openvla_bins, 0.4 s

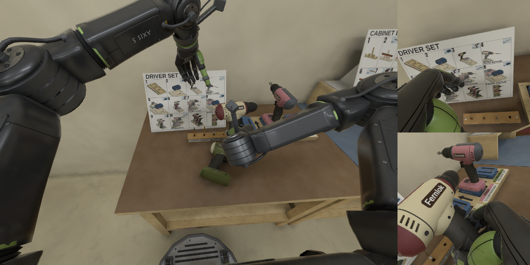R 130 -5 532, -30 -3 95, 93 -22 28, 14, tips 17 29 122, 22 64 124, 6 53 125, -12 54 121, -26 87 110. L 9 -187 486, 38 69 61, 39 48 -79, 94, tips 15 8 124, 21 -101 125, 4 -101 126, -13 -101 122, -27 -98 106. Base. Camera 540, 0 -70 -71

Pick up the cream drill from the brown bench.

76 108 137 177 115 146 0 128 128 128 128 128 128 128 128 128 128 128 128 127 128 128 128 128 128 128 128 128 251 128 128 128 128 128 128 128 128 128 128 128 128 128 128 128 128 128 128
